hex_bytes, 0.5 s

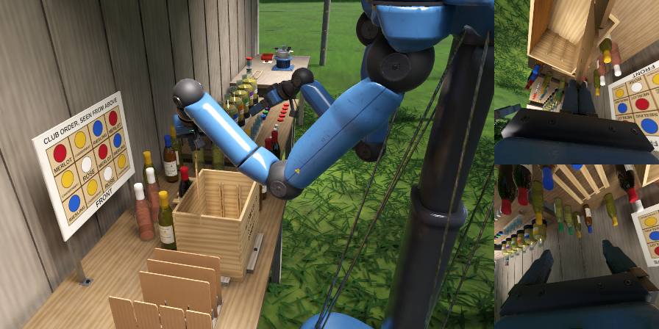R 47 468 1333, -61 63 49, -62 0 -78, 94. L -163 460 989, -6 86 51, -99 2 -15, 6. Base. Camera 922, -1 47 88, 100 2 0

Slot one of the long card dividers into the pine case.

8008008008008008000005056639F79F87F7B4BFFF800800800
